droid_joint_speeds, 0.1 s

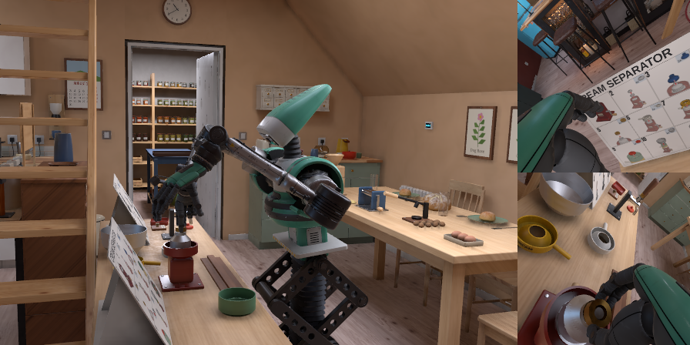R joints 124 -1 -114 82 114 -107 168, 437 6 200, 0 2 -100, -9 -100 -2, 29, tips 17 26 124, 24 71 126, 6 69 125, -10 43 56, -21 41 51. L joints 82 79 -44 109 74 -90 36, 490 392 329, 0 0 -100, -98 -20 0, 96, tips 15 12 123, 21 -106 124, 4 -106 125, -13 -107 122, -28 -104 102. Torso joints 242. Base. Camera 627 1655 598, -26 -96 -12, -96 26 2

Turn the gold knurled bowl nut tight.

[0.18, -0.19, -0.32, -0.16, 0.41, 0.14, 0.00, 0.85, 0.000, 0.000, 0.000, -0.011, -0.022, -0.003, 0.000, 0.000, 0.000, 0.000, 0.000, 0.000, 0.000, 0.000, 0.000, -0.02, 0.01, -0.01, 0.00, 0.00, 0.02, 0.00, 0.00, 0.000, 0.000, 0.000, 0.000, 0.000, 0.000, 0.000, 0.000, 0.000, 0.000, 0.000, 0.000, 0.000, 0.000, 0.000, 0.006, 0.000, 0.000, 0.00]
